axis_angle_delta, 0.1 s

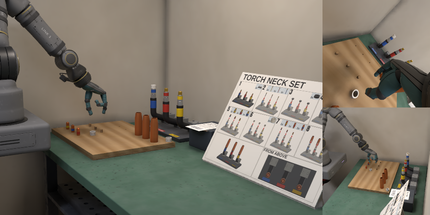R 418 149 101, 1 -8 -100, 100 1 1, 23, tips 12 15 104, 13 64 105, 6 37 62. Base. Camera -169 -1265 396, 51 84 -18, 86 -52 1

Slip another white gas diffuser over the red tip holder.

position: -2.1 -0.4 -4.5; rotation: -0.54 0.84 -0.08 0.4; gripper: 2.4; thumb: 0.0 -0.1 0.0; index: 0.0 0.1 0.0; middle: 0.0 0.0 0.0
